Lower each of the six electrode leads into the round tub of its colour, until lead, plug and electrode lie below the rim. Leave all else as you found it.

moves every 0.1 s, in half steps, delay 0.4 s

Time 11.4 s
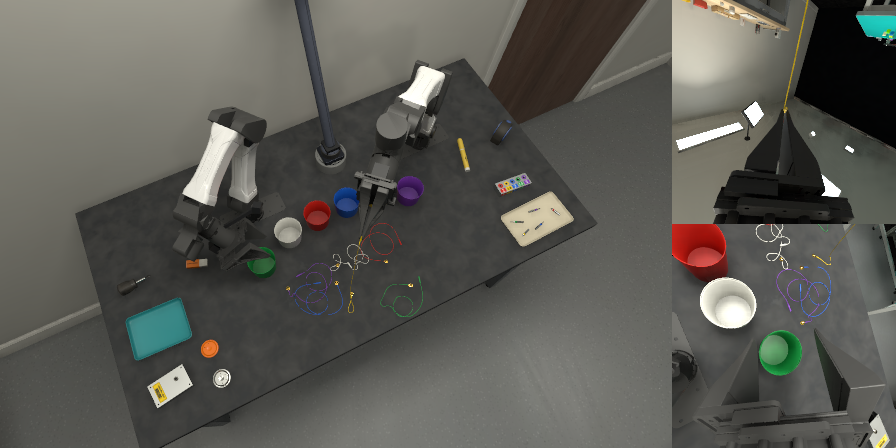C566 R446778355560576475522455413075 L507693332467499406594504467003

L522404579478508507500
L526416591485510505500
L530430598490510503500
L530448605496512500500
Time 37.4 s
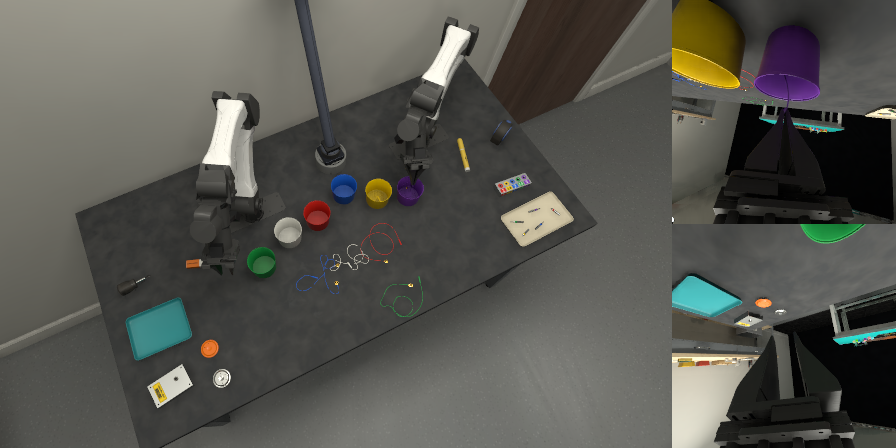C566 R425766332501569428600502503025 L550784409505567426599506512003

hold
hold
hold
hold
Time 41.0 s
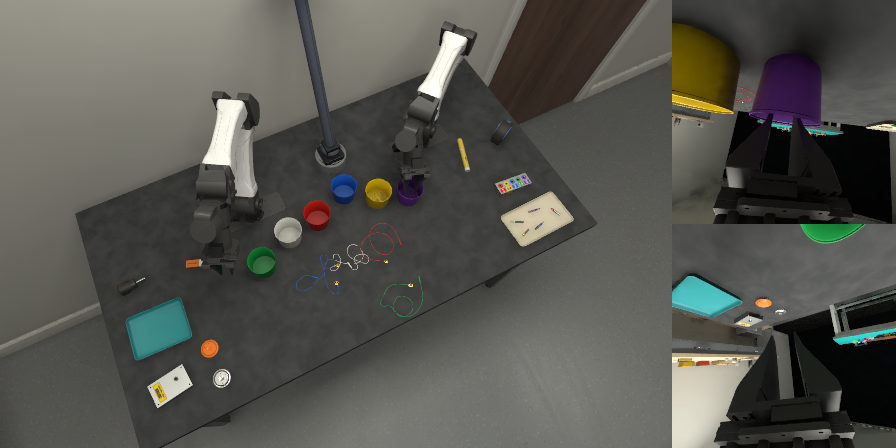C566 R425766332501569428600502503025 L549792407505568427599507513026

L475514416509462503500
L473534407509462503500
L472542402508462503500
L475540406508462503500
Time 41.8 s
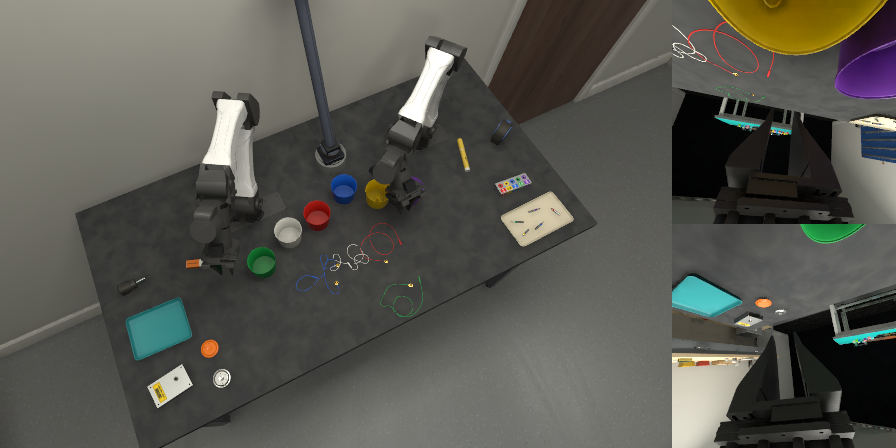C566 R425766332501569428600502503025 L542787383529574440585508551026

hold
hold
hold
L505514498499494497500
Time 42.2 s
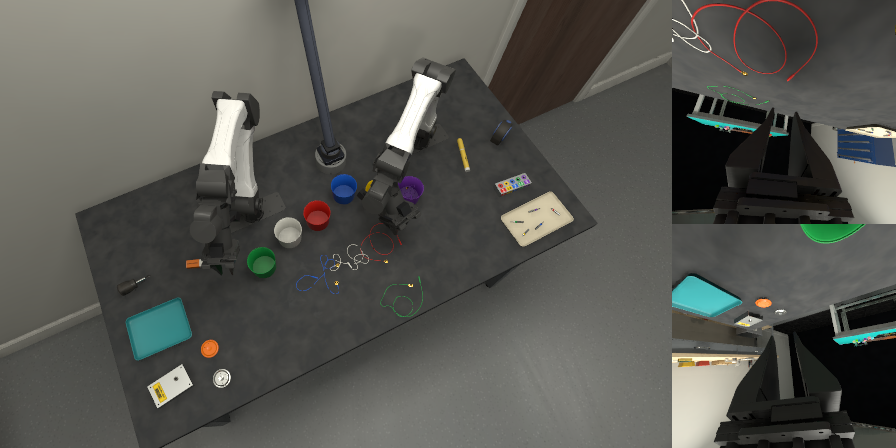C566 R425766332501569428600502503025 L539792372537577448576507565026

L510528495498490495500
L515544493496486494500
L518552492496484494500
L514554492495488496500
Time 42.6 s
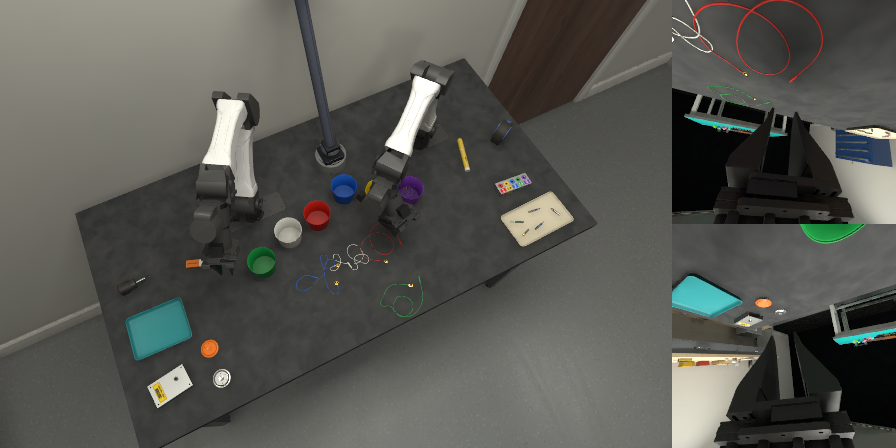C566 R425766332501569428600502503025 L538792371537577448575507565026

L509548493497492497500
L506538496
L503530499498496499500
L500520500
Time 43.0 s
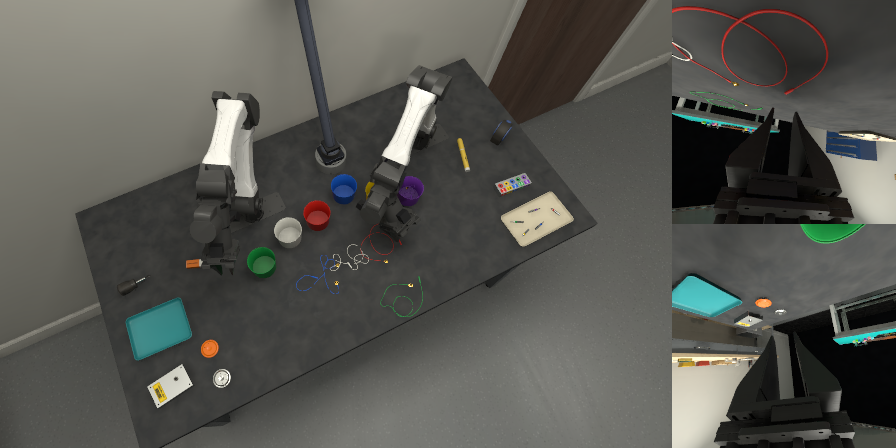C566 R425766332501569428600502503025 L541800370545574450570506572026

hold
L500510500501498503474
hold
hold
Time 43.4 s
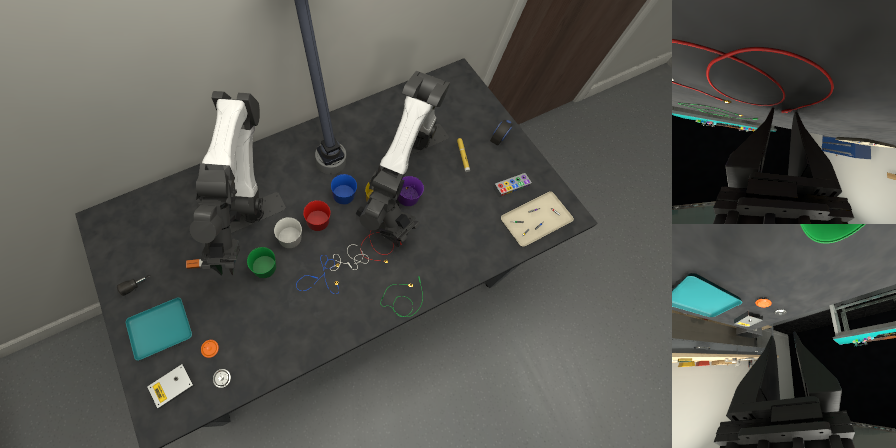C566 R425766332501569428600502503025 L542806369547573450568506573026

hold
hold
hold
L499494502500502500500
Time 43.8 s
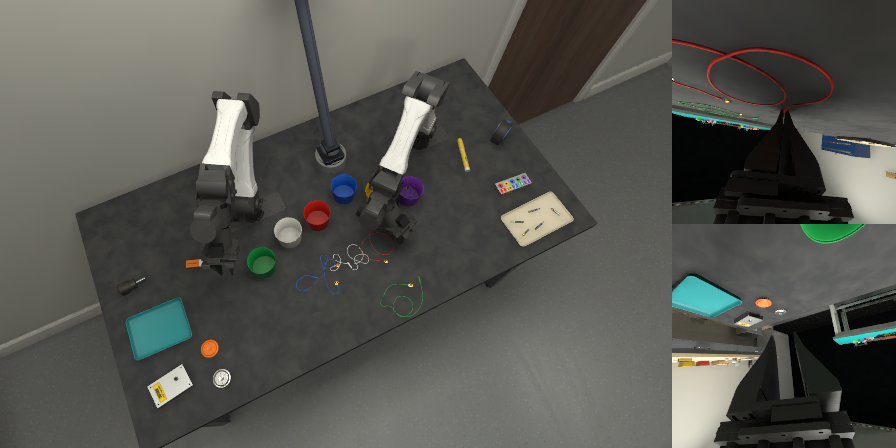C566 R425766332501569428600502503025 L542807369547573450568507573003

L497474501497506497500
L494442500495510496500
L492414497493514495500
L492390493492520493500
L493378491492526493500
L494372487492530493500
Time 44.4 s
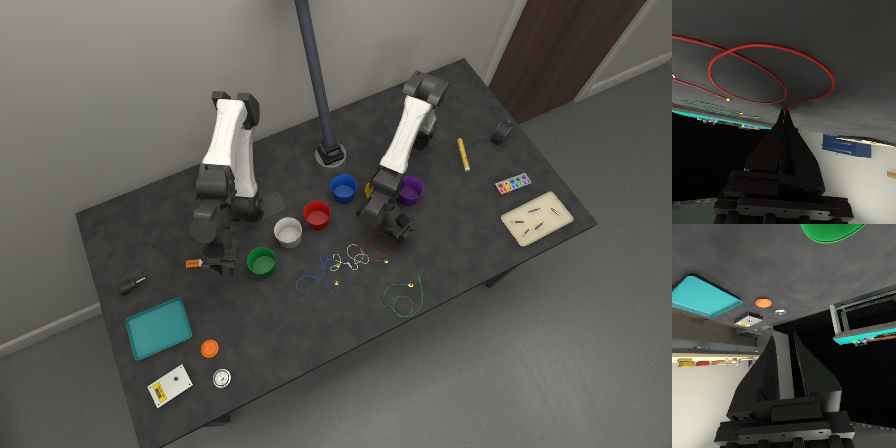C566 R425766332501569428600502503025 L541805369547572448569507572003

L494372487493532495500
L490372486493534495500
L490372486491534495500
L488372485488534493500
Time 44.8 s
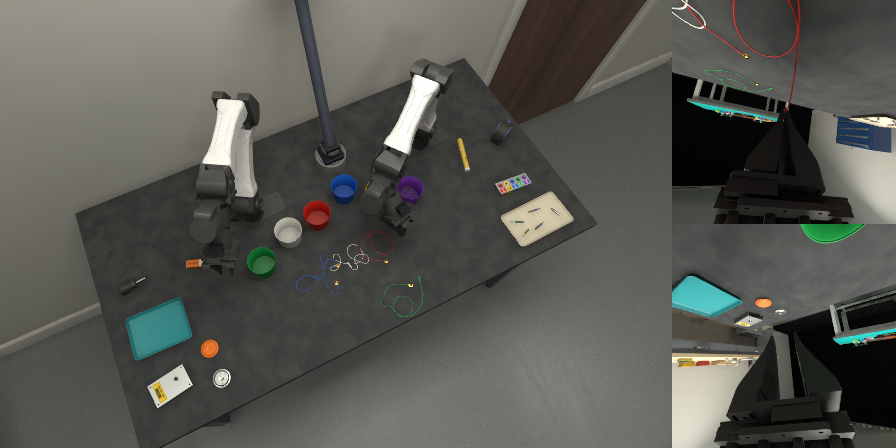C566 R425766332501569428600502503025 L540786368543567440577507563003

L487372483486532493500
L485374482481532493500
L485372484477532492500
L486376486475532493500
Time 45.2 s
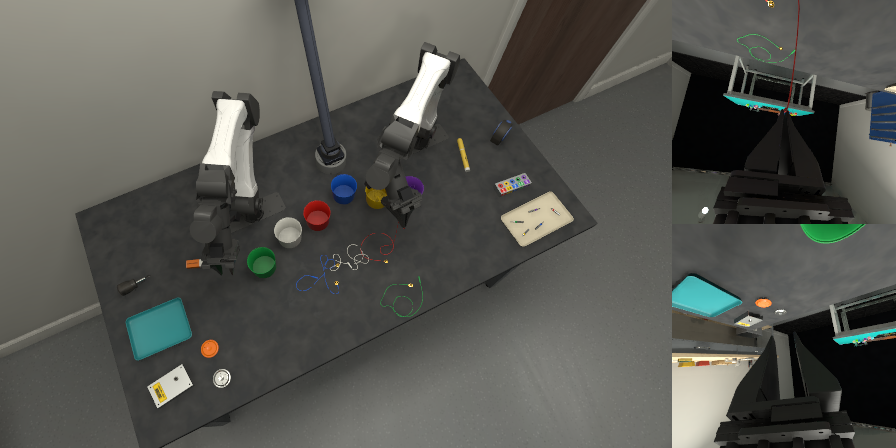C566 R425766332501569428600502503025 L539762365531562428589508545003

L486372486472532494500
L488370487470532495500
L490370486468530495500
L490372486467528496500
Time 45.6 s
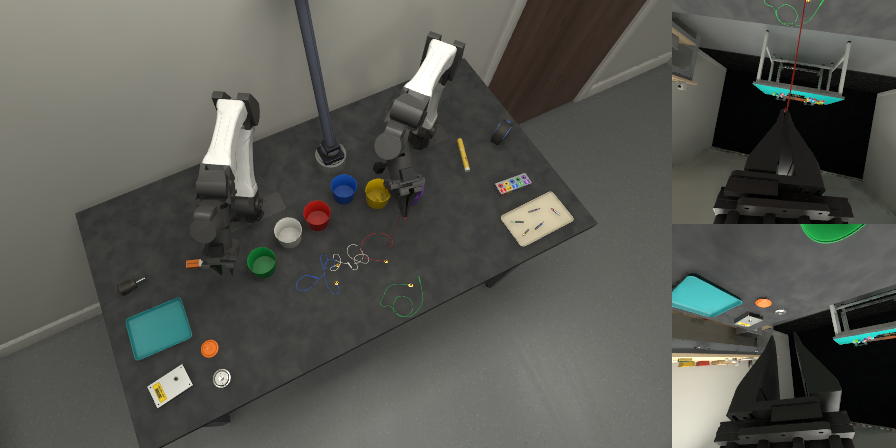C566 R425766332501569428600502503025 L536738361517552416597507524003

L490372486465524498500
L491376490463518501500
L494376493461512503500
L499378497461508503500
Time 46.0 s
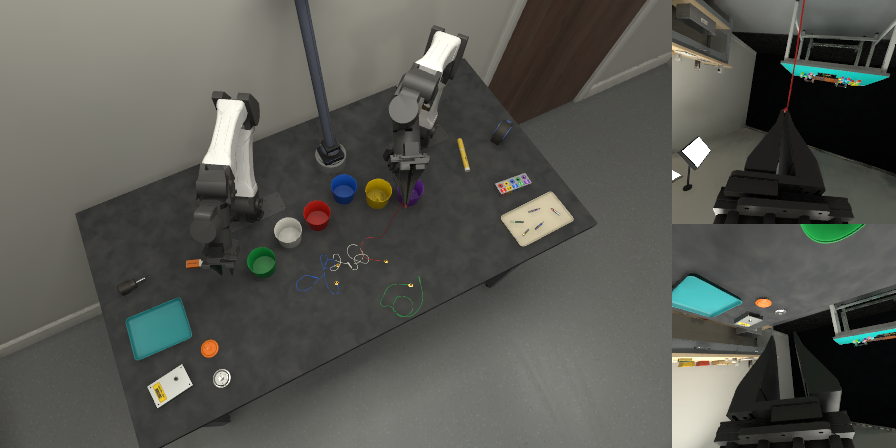C566 R425766332501569428600502503025 L534714358500534406600506503003

L499380502461504503500
L486382514462508505500
L467382526462516505500
L448392538466524505500
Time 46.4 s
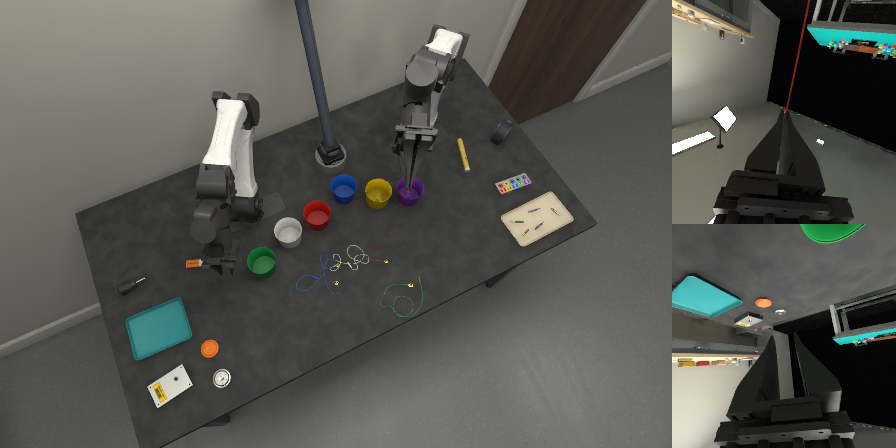C566 R425766332501569428600502503025 L532690356488511401599505489003

L435404549468528505500
L431420554472530507500
L429430555474530507500
L429444555476532506500
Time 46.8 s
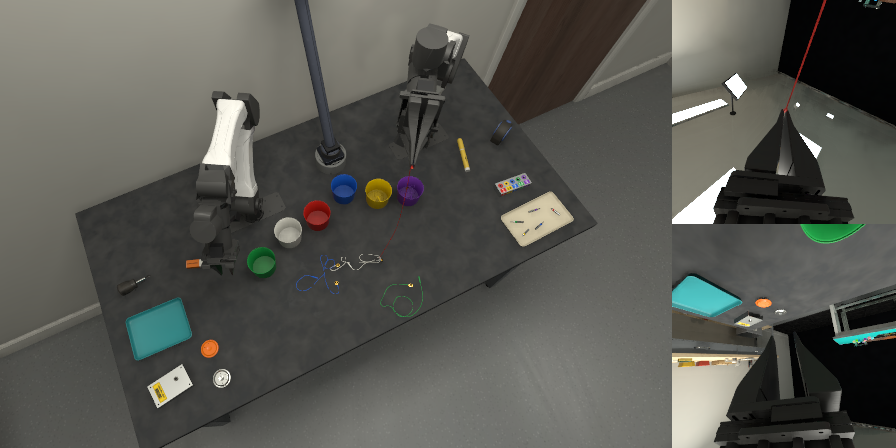C566 R425766332501569428600502503025 L529668359482486403598504482003

L429454553480532508500
L428468550488532504500
L429480548495530502500
L426488550497530501500
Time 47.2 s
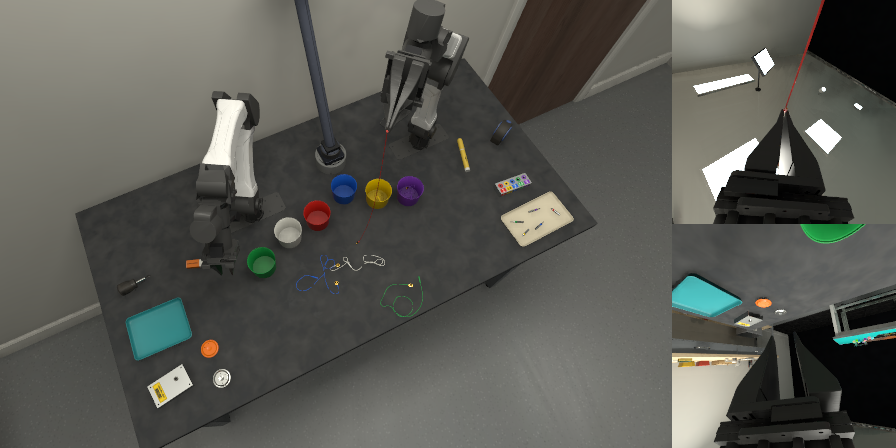C566 R425766332501569428600502503025 L517652368466467412593503463003

L424496549500532500500
L426498550500532500500
L429500548500532500500
L437500543498528499500
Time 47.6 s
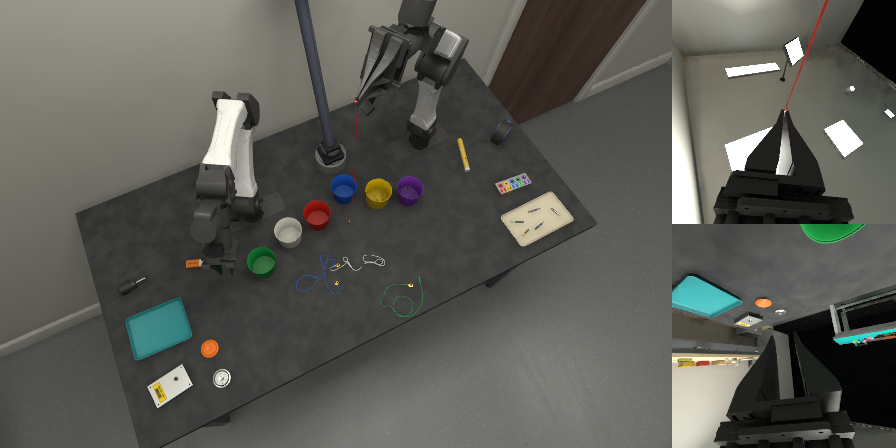C566 R425766332501569428600502503025 L504646378450459424583502445003

L446500536498524499500
L466500524
hold
hold
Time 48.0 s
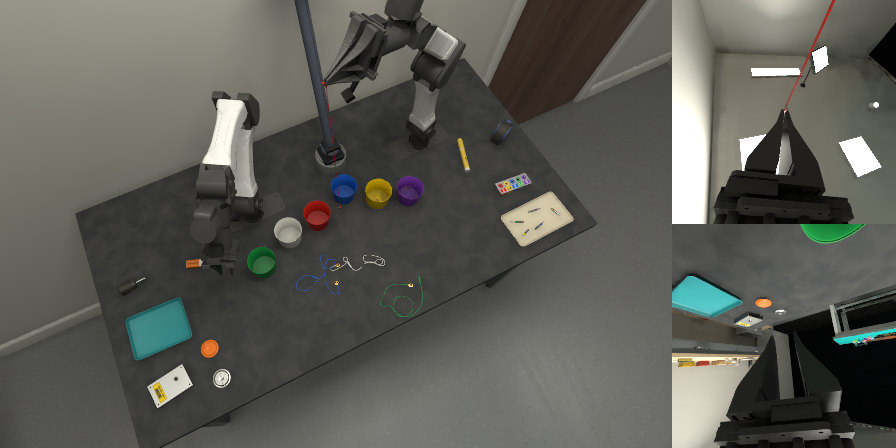C566 R425766332501569428600502503025 L490645387436458435570502429003

hold
hold
hold
hold
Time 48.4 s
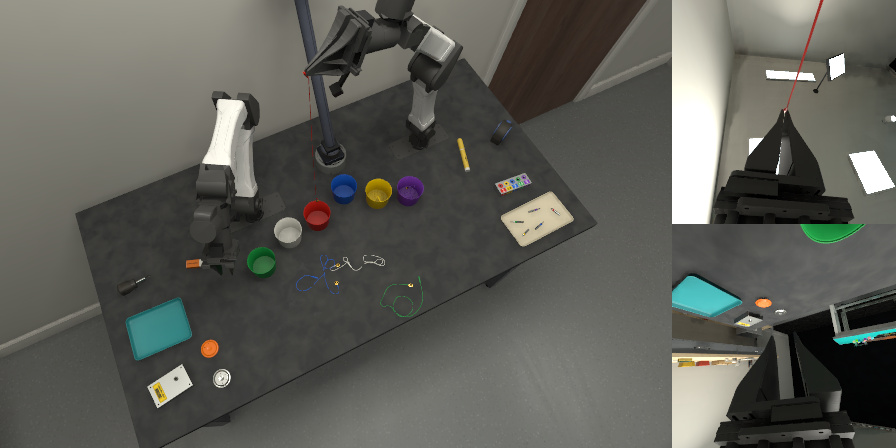C566 R425766332501569428600502503025 L483645392430458443563501422003

hold
hold
hold
hold
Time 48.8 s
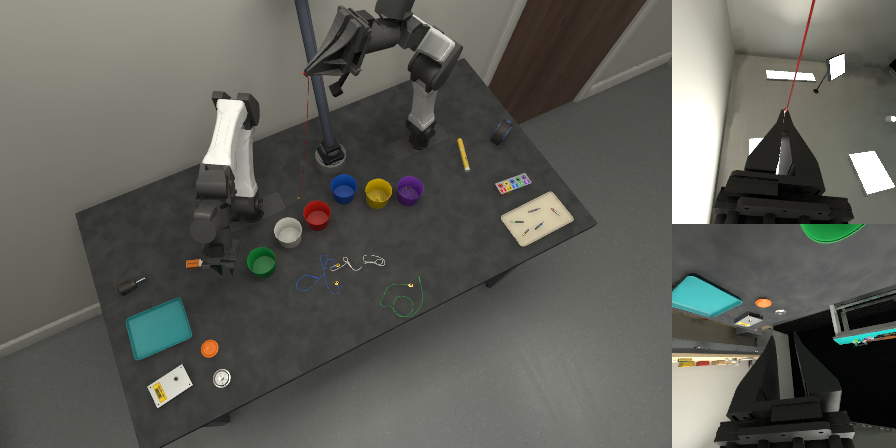C566 R425766332501569428600502503025 L483645392429458443563501422003

hold
L499508497503502499500
L499520497506502496500
L498538499507502492500
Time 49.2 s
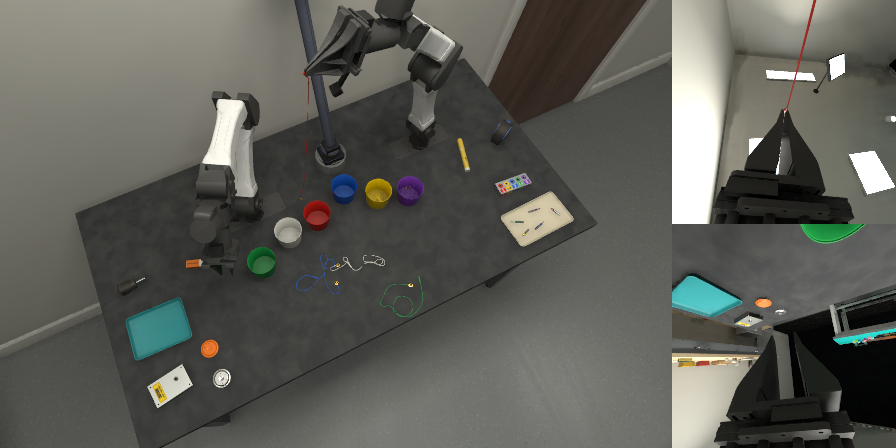C566 R425766332501569428600502503025 L483645392429458443563501422003

L497556501511500487500
L496572500514500484500
L496580499515500482500
L498584499516500480500
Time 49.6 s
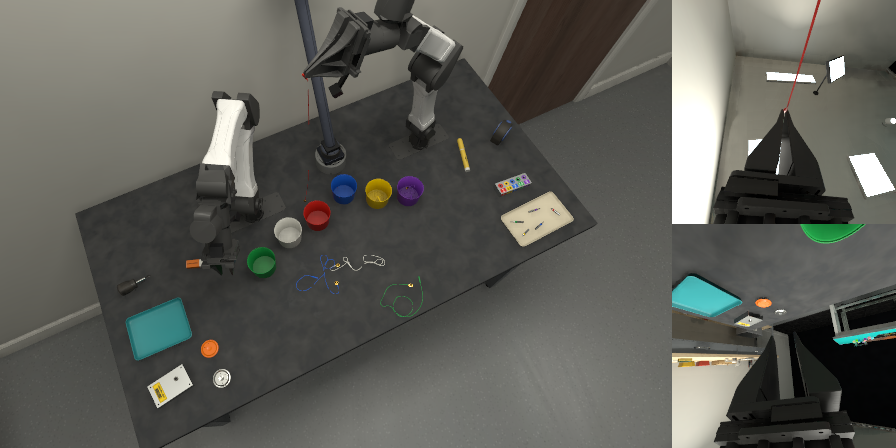C566 R425766332501569428600502503025 L483647391429460443562502422003

L497586501516500480500
L498586499516500480500
L498586499516500480500
L496586499518500481500
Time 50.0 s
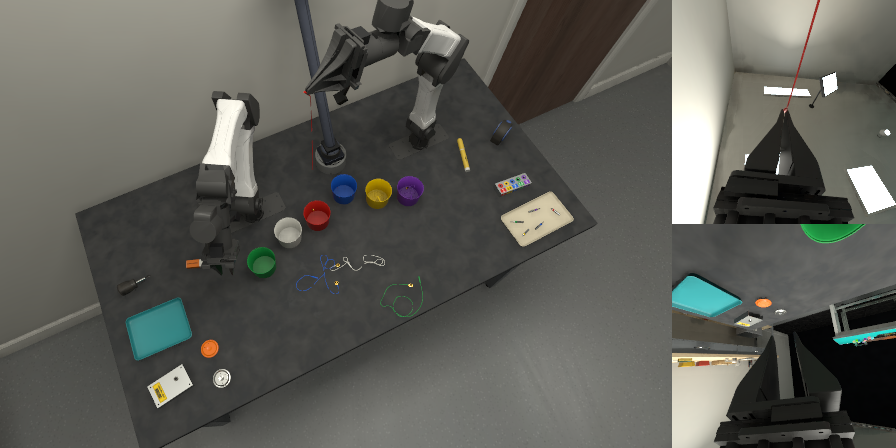C566 R425766332501569428600502503025 L482659391425472440562502422003

L497588497518500481500
L495588496516500480500
L497588497516500480500
L499586497516500480500
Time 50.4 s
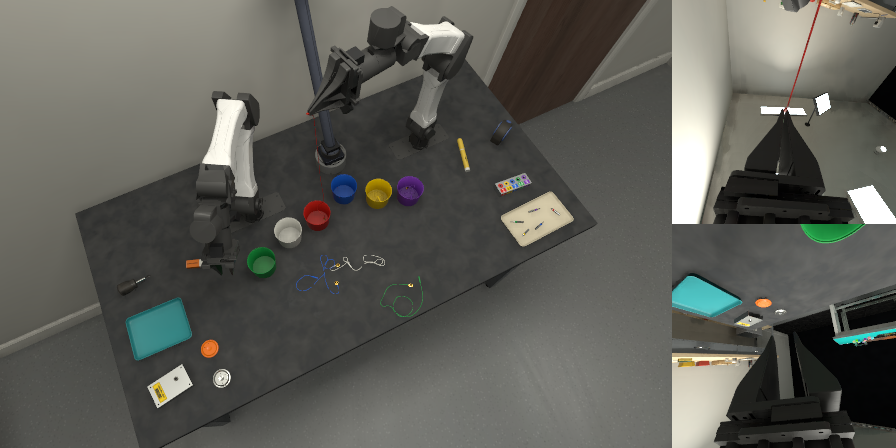C566 R425766332501569428600502503025 L482675391423488438562502422003

L498588499516500480500
L498588499515500482500
L496588500515500482500
L498584499516500480500
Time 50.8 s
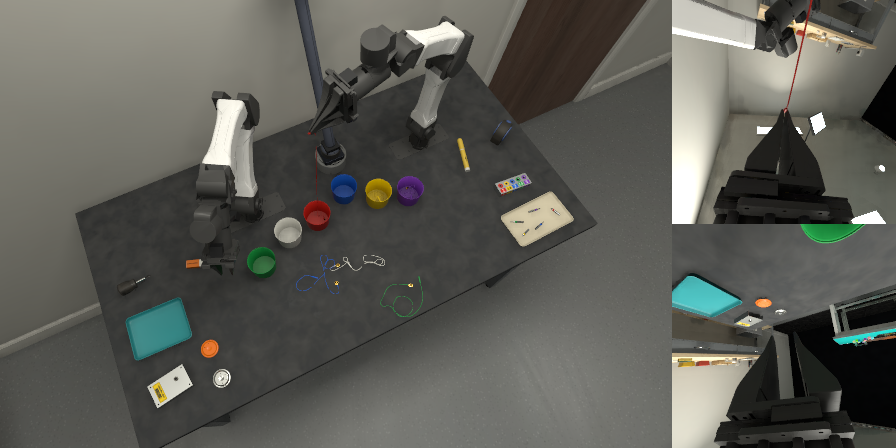C566 R425766332501569428600502503025 L481691390422504437563503422003

L500582500516500480500
L500586500516500480500
L500590500516500480500
L498590499516500480500
